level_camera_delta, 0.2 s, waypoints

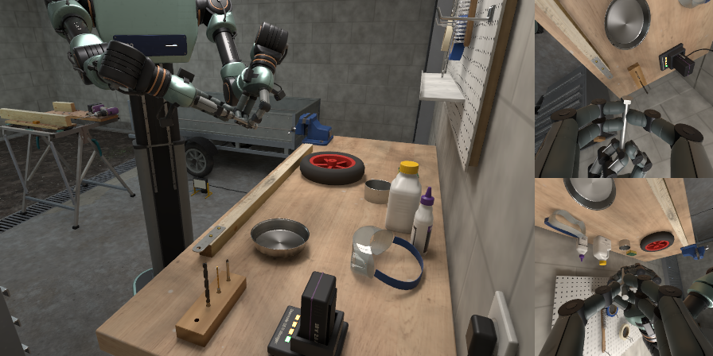R -96 166 790, 77 48 41, -46 -2 89, 1, tips 0 -13 145, 12 7 146, -12 4 146. L -48 204 815, -25 81 -53, 60 -30 -74, 1, tips 0 11 129, 12 -6 130, -12 -7 130. Camera 1390, 0 38 92, 100 0 0

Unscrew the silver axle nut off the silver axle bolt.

R499500500501501501499t500501500i500500500m500499499 L500500500500500500499t500486490i500512492m500512492
